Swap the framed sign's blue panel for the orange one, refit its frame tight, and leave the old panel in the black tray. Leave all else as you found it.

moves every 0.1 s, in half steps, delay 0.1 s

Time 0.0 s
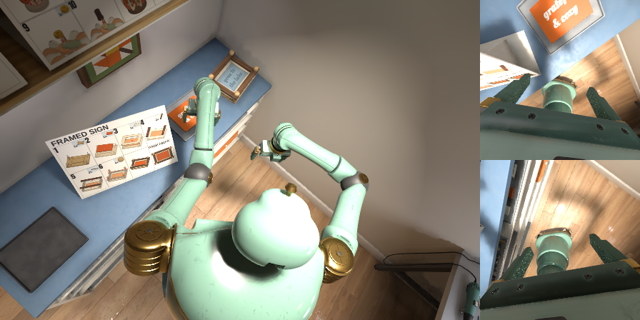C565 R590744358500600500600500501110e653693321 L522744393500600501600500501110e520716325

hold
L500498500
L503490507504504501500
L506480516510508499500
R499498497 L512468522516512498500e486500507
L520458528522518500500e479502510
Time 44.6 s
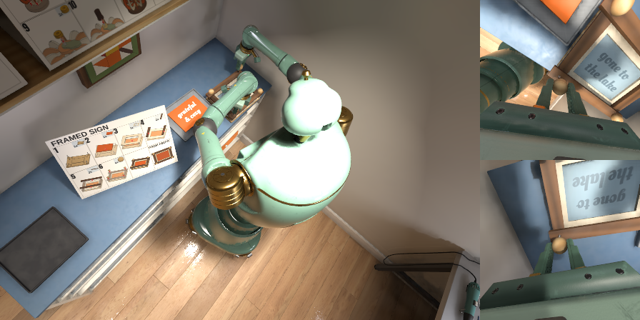C565 R571777500500600500438500421027e620714447 L566778434500600500531500595027e525726375

hold
hold
R503500499502520501500 L498498499500508500500
R506500499502544501500 L495498497500518500500
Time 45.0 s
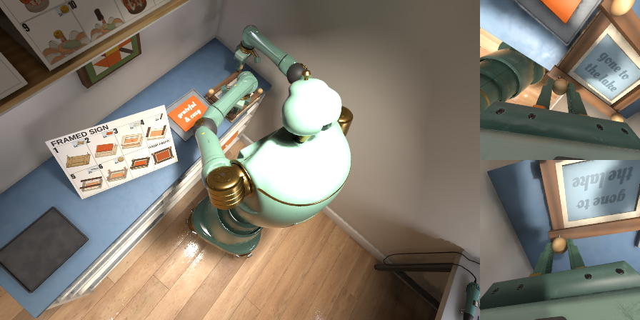C565 R571777500500600500438500421027e620714447 L566778434500600500531500595027e525726375

R509498501500570500500e509494504 L493500496500528500500
R512498501500590500500e511494505 L492500494500536500500
R513498502500602500500e512498503 L490500493500542500500
R514500500500608500500e513500502 L488500492500546500500
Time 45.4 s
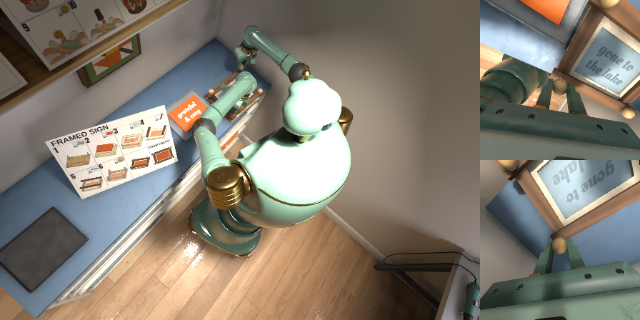C565 R573777500500600500408500460027e623713448 L565778433500600500549500587027e523727374

R514500500501610498500e515500503 L488500492500544500500
R514500500501612498500e515500503 L490498493500544500500
R513500502500612500500e513498502 L488498492500546500500
R515500503500612500500 L488498492500546500500
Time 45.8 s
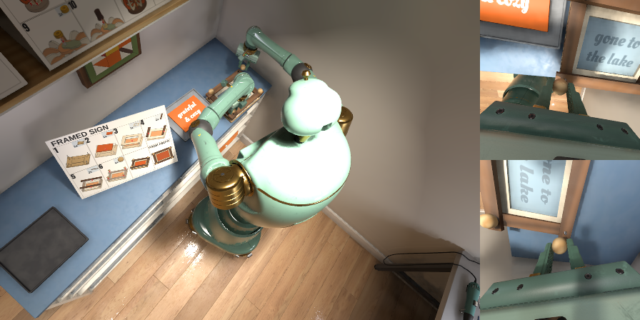C565 R576778500500600500414500552027e626713449 L562778432500600500579500561027e520728372

R514498500500610500500 L490500493500544500500
R514500500500612500500 L490500493500546500500
R514500500500612500500 L490500493500546500500
R514500500501610498500 L488500492500544500500
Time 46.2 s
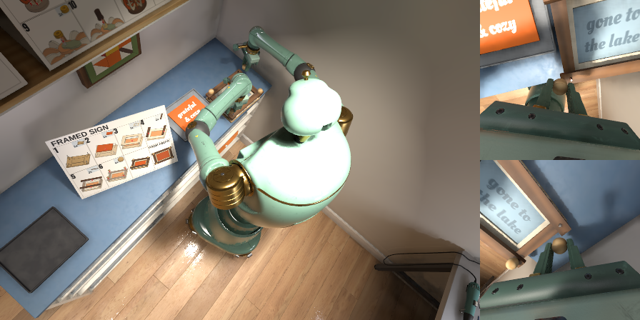C565 R579778501500600500482500598027e629713449 L560778430500600500595500530027e517729371

R513500502501612498500 L488500492500544500500
R513500502500612500500 L488498492500546500500
R514500500502612501500e517492504 L490498493500546500500
R516498501502612501500 L490500493500546500500
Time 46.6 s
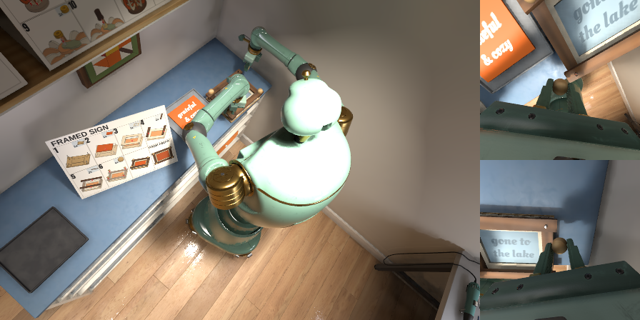C565 R582778501500600500554500584027e631713449 L557778429500600500600500500027e515729370

R514498500500612500500 L490500493502544501500
R514500500500612500500 L488500492502544501500
R513500502502612501500 L487500494499546502500
R513502502502610501500 L490502493499544502500
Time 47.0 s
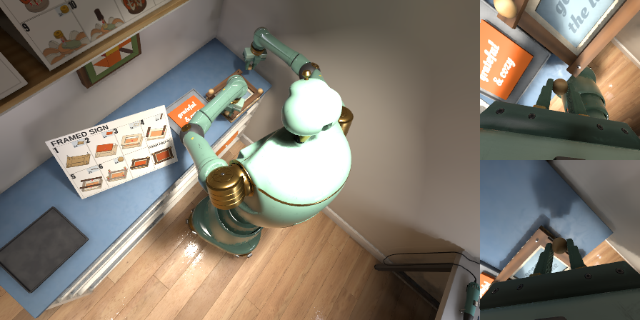C565 R585778502500600500599500514027e634712450 L555778428500600501594500466027e513730369

R514518500500600500500 L490518493500540500500
R512538501500584500500 L492540494500534500500
R506562499500548500500 L495564497500520500500
R503574499500518500500 L498576499
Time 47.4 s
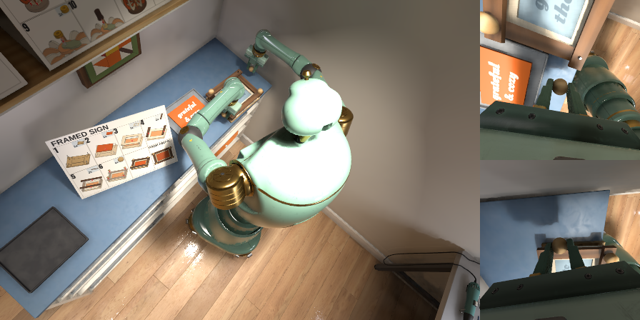C565 R588783502500600500582500443027e635714449 L553783427500600500579500439027e512732367

R501566498 L501570498
R499550497 L501552498
R500534500503498499500 L501534498
R500522500 L500522500
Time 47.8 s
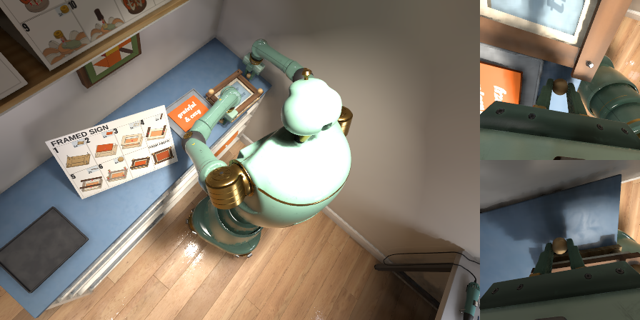C565 R588797502500600499577499436027e628719446 L553798427500600500577500436027e516737364

R500516500 L500516500
R499514497 L501514498
R501508498 L501508498
hold
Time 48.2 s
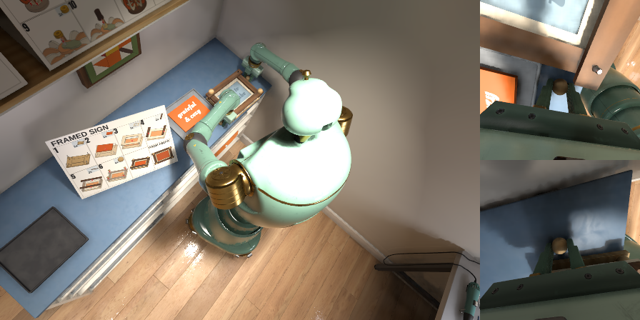C565 R588801502500600500578500437027e625721445 L553802427500600500577500437027e517738364

hold
hold
hold
hold
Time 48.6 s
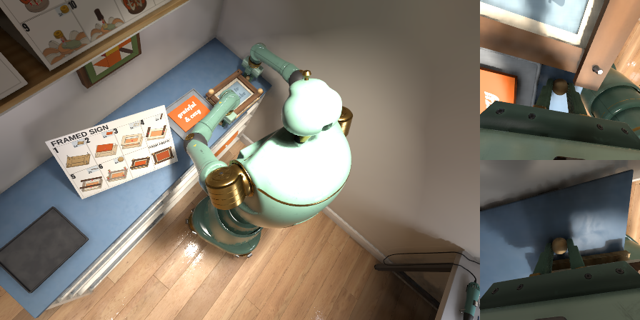C565 R588801502500600500578500437027e625721445 L553802427500600500577501437027e518738364

hold
hold
R500504500500500500519 L501504498500500500519
hold
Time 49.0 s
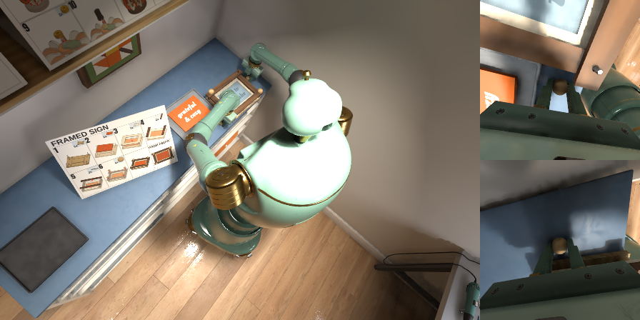C565 R588801502500600500578500437027e625721445 L553802427500600501577501437029e518738364

hold
hold
L500498500
R499496497
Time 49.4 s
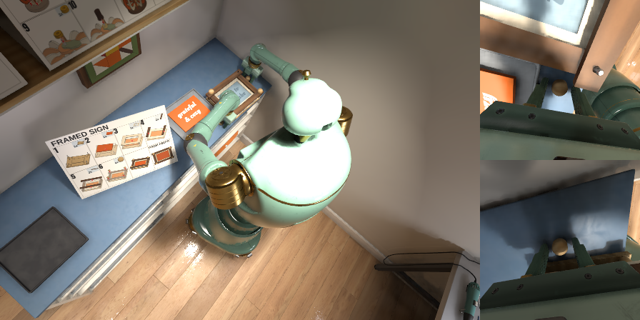C565 R588802502500600500578500437046e624721445 L553803427500600500577501437046e518738363

R501488498 L500490500
R502476501 L500476500
R500466500 L500466500
R498462499 L500464500
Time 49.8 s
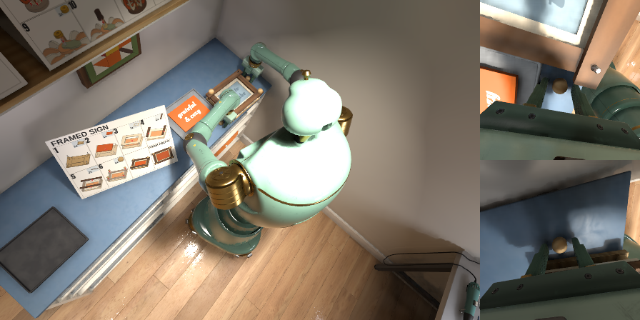C565 R588800502500600500578500437046e627720445 L553800427500600500577501437046e517738364

R500460500e524480514 L500460500
R500458500 L498456499
R499444497 L498442499500502500500
R496424495 L497422501500508500500
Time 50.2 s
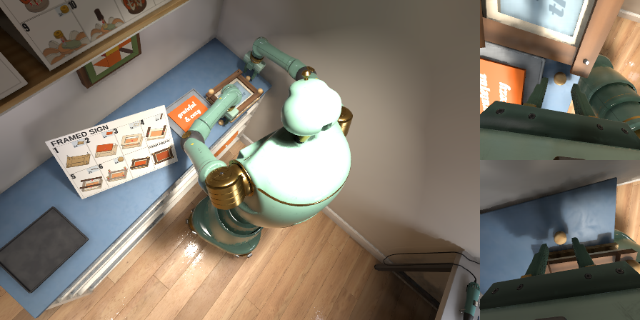C565 R588790502500600500578500437046e634715449 L552790427500600501577501437046e513734365

R490426483500498500500 L481424504498532499500
R477454463498492499500 L451452513497572501500
R466478450498488499500 L430476518499600502500
R463488448499488502500 L424488519500608500500
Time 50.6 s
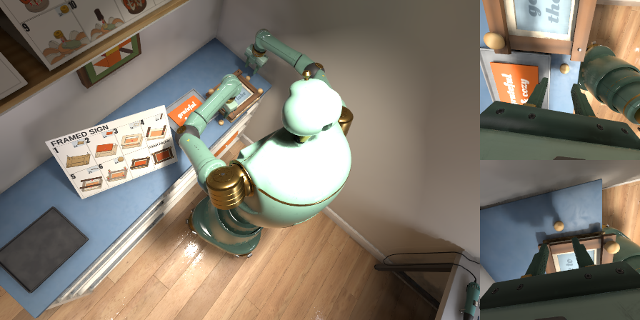C565 R584777496500600501580500440046e639712450 L545777429500600500547500412046e506729367

R464492447499488502500 L427492516500610500500
R465492445498488499500 L428492517502610501500
R463492444498488499500 L426492520502610501500e486494495
R462492445499488502500 L426492520502608501500
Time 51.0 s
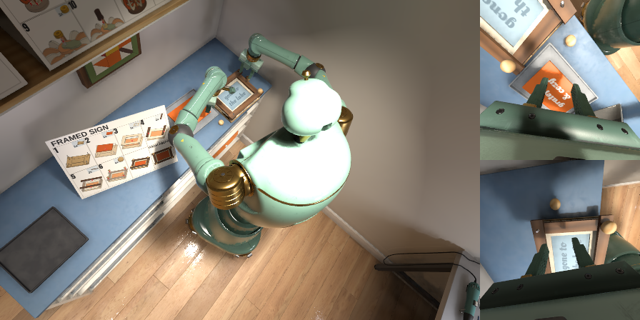C565 R576775485501600500585500448046e639712450 L529775433500600500466500406046e502727365

R464492447499488502500 L428492517502610501500
R465492445498488499500 L428492517502610501500
R464492447498488499500 L428492517502608501500
R466494450500490500500 L430492518502602501500
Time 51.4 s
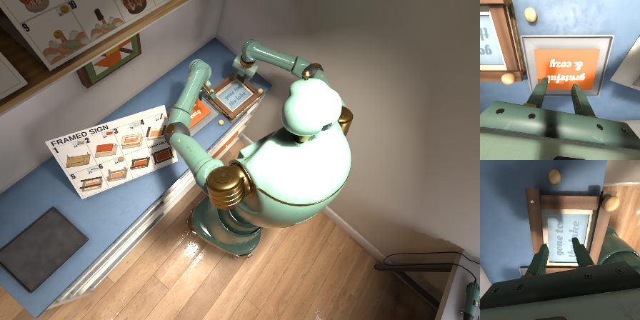C565 R568774473500600500590500456046e636712450 L513773437500600500408500462046e499723366

R473494458500492500500 L444494515502586501500
R481494468500492500500 L459494511502566501500
R487496479 L475496505502540501500
L489496502501516503500
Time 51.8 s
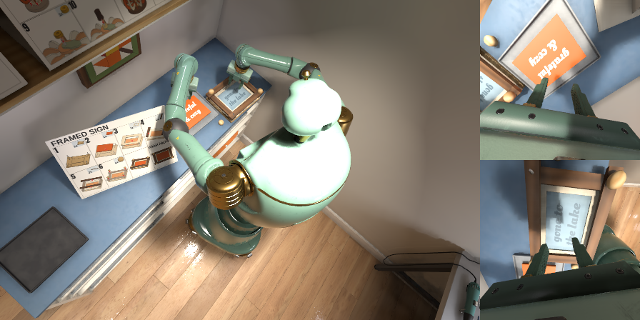C565 R563773465500600500592500461046e634712450 L502772440500600500401500515046e498720367

L497498501
L502500501500500500500
hold
L501498498
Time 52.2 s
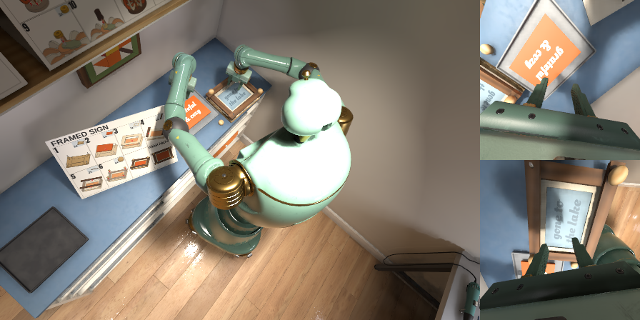C565 R563772464500600500592500462046e633712450 L501772440500600500403500522046e498719368

Re499508497
Re499530487
Re496548481
Re492552476
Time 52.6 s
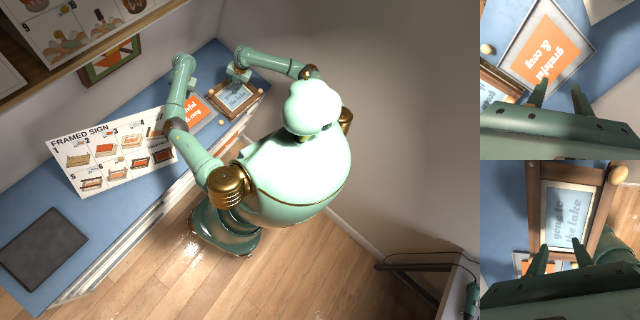C565 R563772464500600500592500462046e633718447 L501772440500600500403500522046e498719368

Re489552473
R501500498e486550471
Re484550467
Re477546466
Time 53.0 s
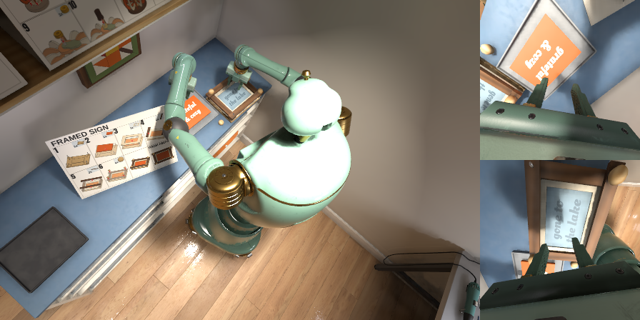C565 R562772464500600500592500462046e630729441 L501772440500600500402500522046e498719368

Re476542467
R501502498
hold
hold
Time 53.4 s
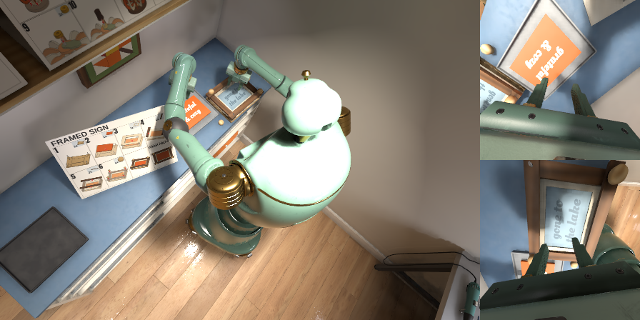C565 R562773464500600500592500462046e628735436 L501772440500600500402500522046e498720368

hold
B499495492
B497486475
B495477459
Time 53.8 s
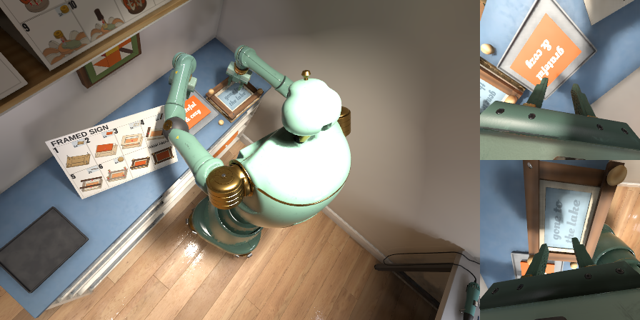C565 R564773465500600501592500461046e629735436 L502772441500600500403500523046e499720369

B494471451
B494472452
B496480463
B498489481
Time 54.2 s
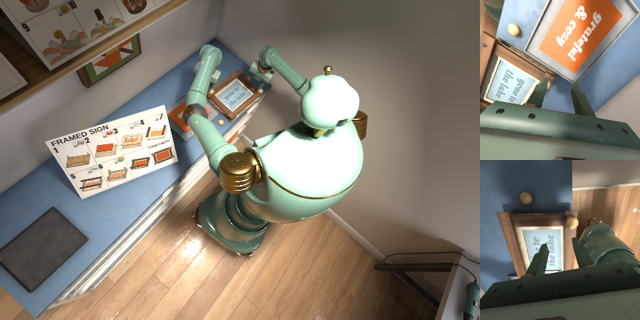C565 R598773473500600500585500447046e659735434 L533772459500600500407500537046e519720388

hold
hold
hold
hold
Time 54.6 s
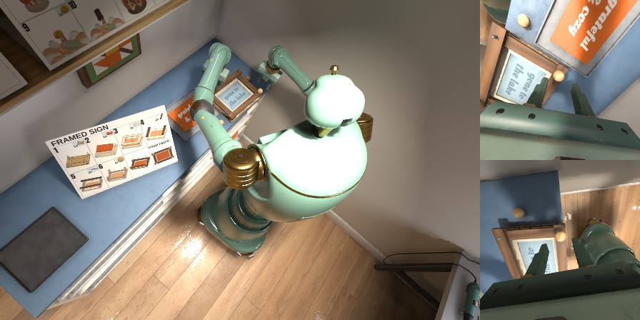C565 R601773473500600500584500446046e660735434 L536772460500600500408500539046e521720389

hold
hold
hold
hold
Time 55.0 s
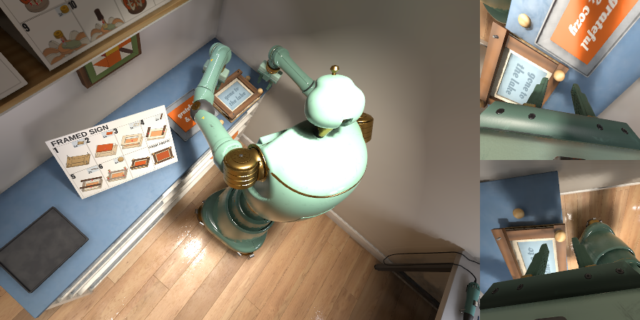C565 R601773473500600500584500446046e660735434 L536772460500600500408500539046e521720389

hold
hold
R499516497 L500516500
R499532497 L500536500
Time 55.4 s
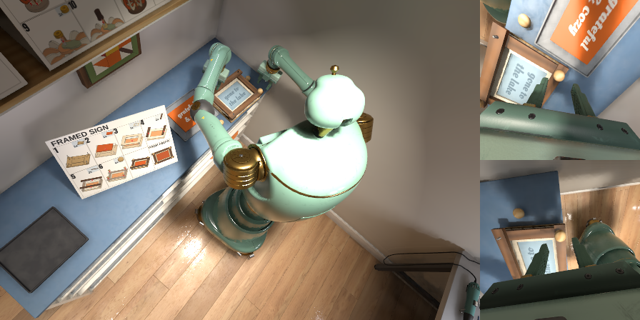C565 R601773473500600501584500446046e660735434 L536772460500600500408500539046e521720389

R498544496 L503548499
R498546496 L504550501
R498544496 L503548499
R499538497 L502540501
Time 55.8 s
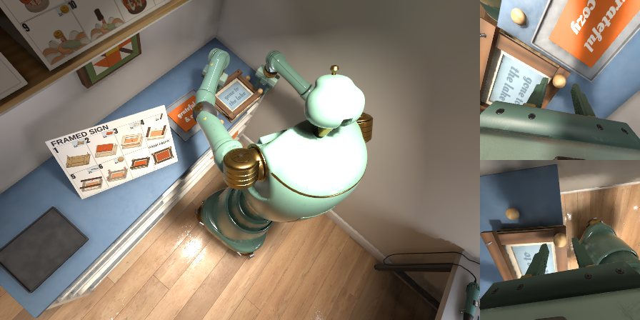C565 R601782472500600500584500446046e659738431 L536782461500600500408500539046e524722389

R499522497 L500522500
hold
hold
R501498498500500500460 L500498500500500500460
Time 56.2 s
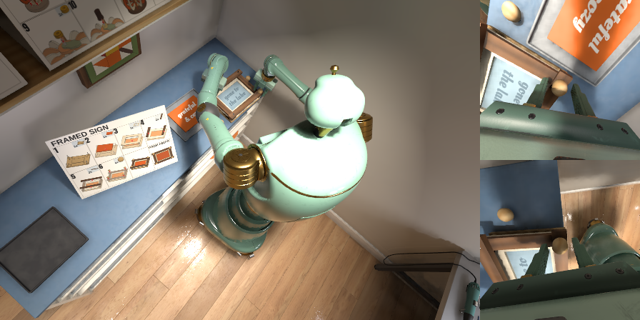C565 R600787472500600500584500446046e659740429 L537787461500600500408500539046e526723389

R500498500500500500460 L500498500500500500460
R500498500500500500468 L500498500500500500472
hold
R500498500500492500500 L501498498500492500500
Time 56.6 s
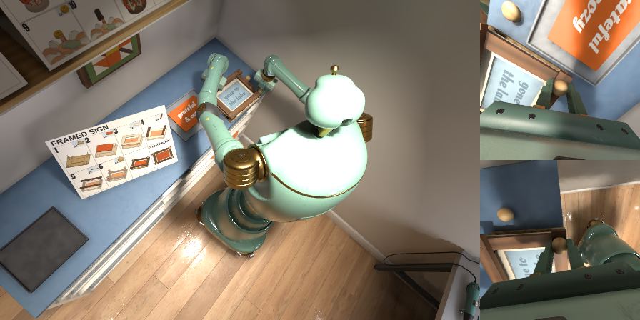C565 R601787472500600500584500446027e659740429 L536787461500600500408500539027e526723390

R500498500500454500500 L501498498500454500500
R500498500499412502500 L500498500500412500500
R501498498499392502500 L502498501500392500500
R499498497500390500500e502498501 L502498501500390500500
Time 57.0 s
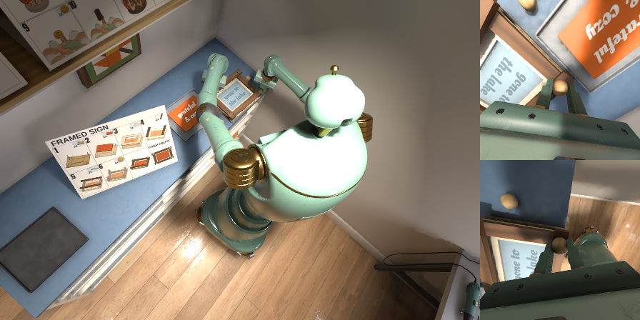C565 R601787472500600500599500488027e660739430 L536787461500600500400500495027e527724389

R498498499500392500500 L501498498500392500500
R498498499500390500500 L501498498500390500500
R498498499500390500500 L503498499500390500500
R497498498500388500500 L503498499500390500500
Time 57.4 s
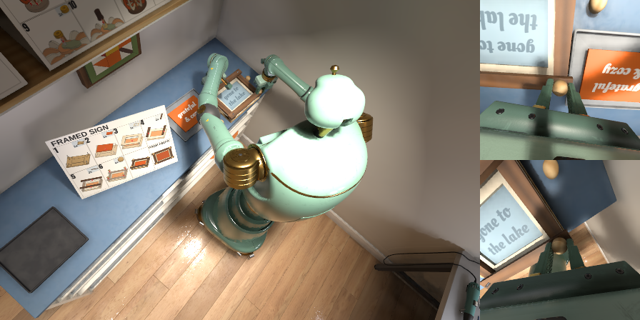C565 R601787472500600500576500565027e661738431 L536787461500600500437500423027e527725389

R497498498498390499500 L503498499500390500500
R496498495498390499500e497500501 L503498499498390499500e502498504
R496498495499390502500 L503498499498392499500
R495498497499390502500 L503498499500390500500
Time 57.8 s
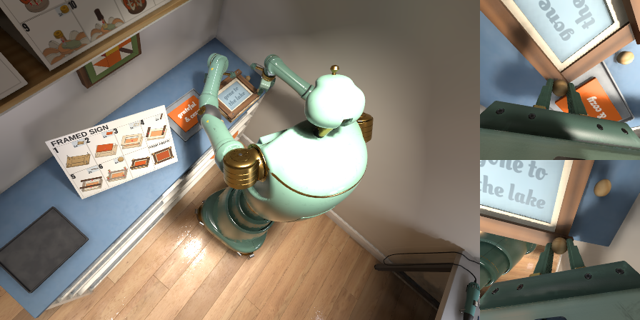C565 R601787472501600500501500600027e661738432 L536787461500600500516500401027e528725389

R497498498499392502500 L506498499500392500500
R498498496499390502500 L506498499500390500500
R496498495497390501500 L506498499501390498500
R498498496498390499500 L506498499501392498500
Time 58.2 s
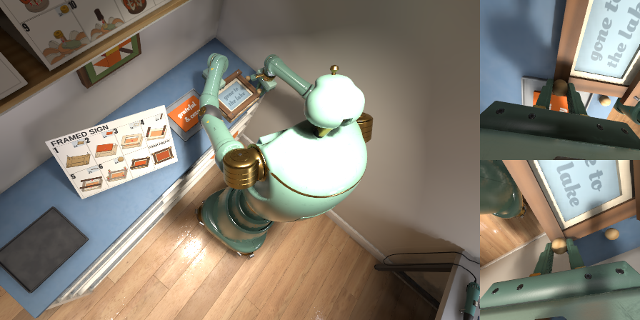C565 R601787473500600501434500575027e662737433 L536787461499600500578501437027e529726389

R498498496500390500500e498500499 L506498499500392500500
R498498496499390502500 L506498499500390500500
R497498498499392502500 L503498499500390500500
R498498499500392500500 L503498499500392500500e503502499
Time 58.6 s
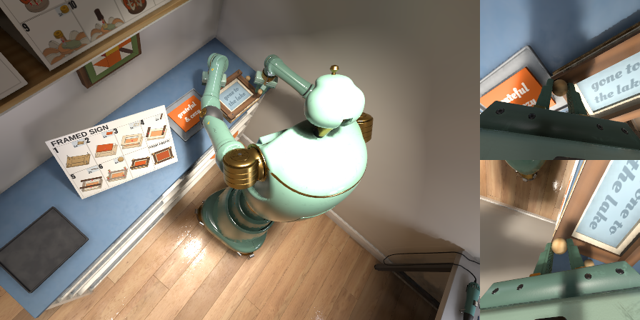C565 R601787472500600500400500492027e662736433 L536787461499600500597501525027e531727389

R498498499500390500500 L503498499500390500500
R501498498498388499500 L503498499500390500500
R501498498498390499500 L503498499500392500500
R503498499500398500519e499502497 L503498499500398500519
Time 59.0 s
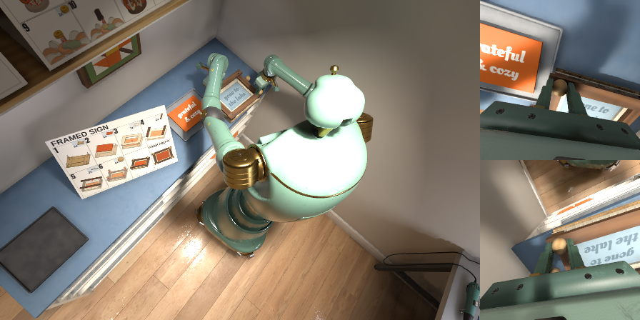C565 R600787472500600500432500427027e662735434 L536787461500600500555500583027e532728389

R502498501499436502500 L503498499500436500500
L501500498500478500500
R499500497500498500500
R499500497500508500500 L500498500500508500500
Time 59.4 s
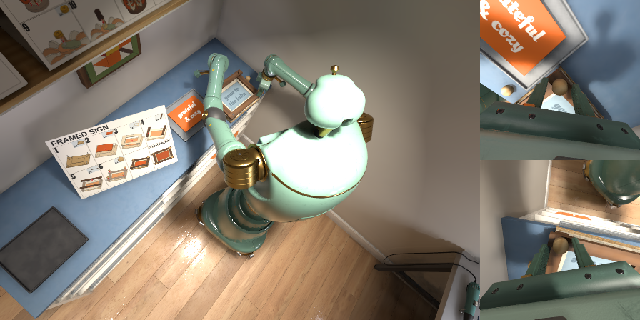C565 R601787472500600500474500403046e662735433 L537787461500600500509500600046e533728389

R501498498500546500500 L500498500500548500500
R500498500500588500500 L501498498500588500500
R500500500500606500500 L501500498500606500500
R500500500501610498500 L500500500500610500500
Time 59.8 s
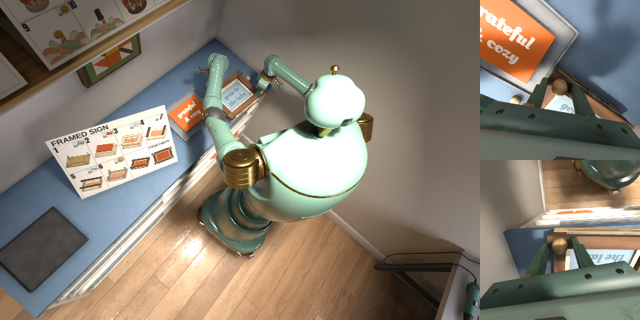C565 R601787472500600500443500418046e662735433 L537787461500600500542500591046e533728389

R501498498501610498500 L498498499501610498500
R501498498500610500500 L498498499501610498500e484496499
R501500498500608500500 L501498498500608500500
R500500500500608500500 L500498500500608500500
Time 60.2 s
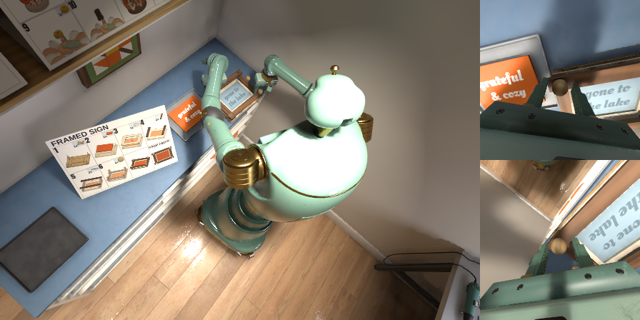C565 R601787472500600500401500488046e662736433 L537787461500600500596500528046e530727389

R500498500502610501500e496506495 L500498500500610500500
R499498497501610498500 L501498498500610500500
R499498497500608500500 L499498497500608500500
R500500500500610500500 L500500500500608500500
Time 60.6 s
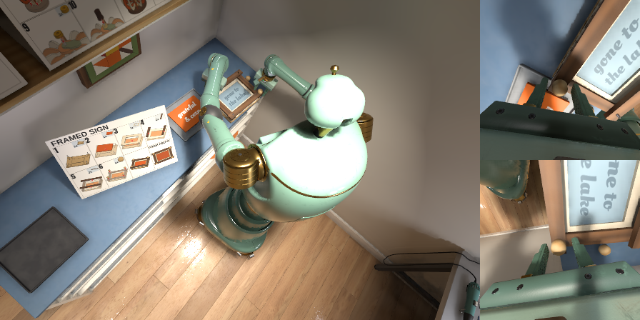C565 R601787472500600500424500565046e661737432 L537787461500600500586500448046e529726389

R500500500500612500500 L500500500500610500500
R500498500500608500500 L502498501501610498500
R501498498500608500500e494508494 L500498500501608498500
R501498498500608500500 L501498498500608500500
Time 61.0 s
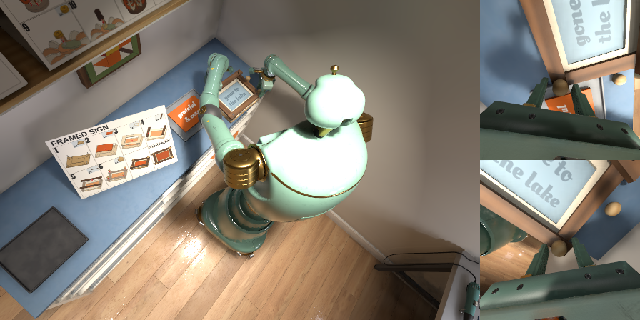C565 R600787472500600500508500600046e661738432 L537787461500600500509500400046e528725389

R501500498501610498500 L501500498500610500500
R500498500501610498500 L500500500500610500500
R500500500500608500500 L498498499501608498500
R498500499500608500500 L500498500501608498500
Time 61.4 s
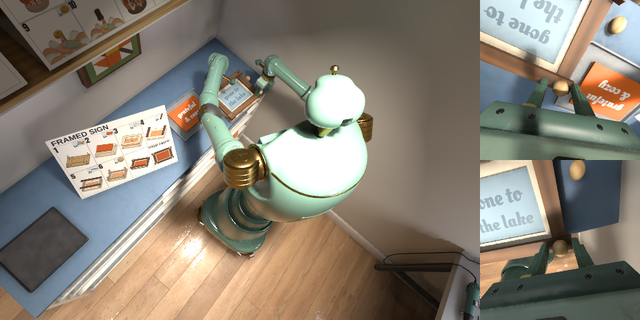C565 R601787472500600500573500568046e660738431 L537787461500600499440499420046e528724390

R499498497500608500500 L500500500502610501500
R501498498502608501500 L501498498502610501500
R501498498502610501500e496510492 L499498497500608500500
R501500498500602500500 L500498500501600498500
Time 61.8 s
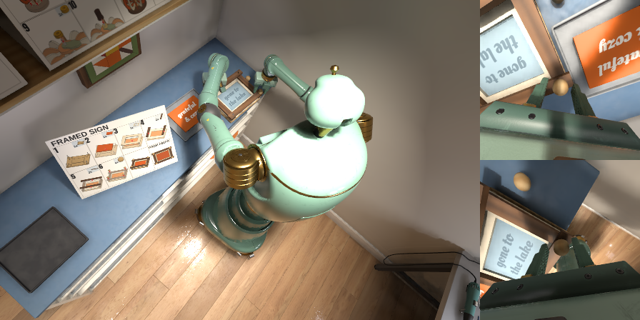C565 R601787472500600500600500492046e660739430 L537787461499600500400499492046e527724389

R500500500500562500500 L500500500501562498500
R500498500500522500500 L501500498500522500500
hold
L500498500
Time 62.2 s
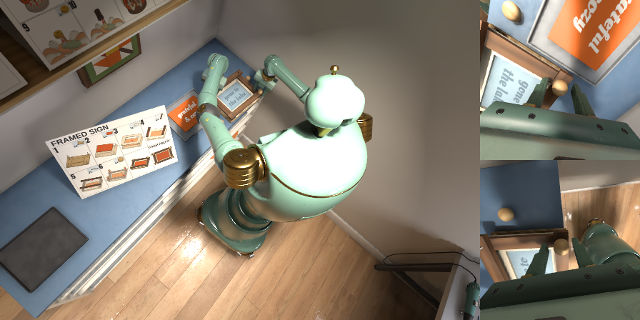C565 R601787472500600500584500446046e659740429 L537787461500600500408500539046e527724389

L500498500
L500498500500500500500
hold
hold
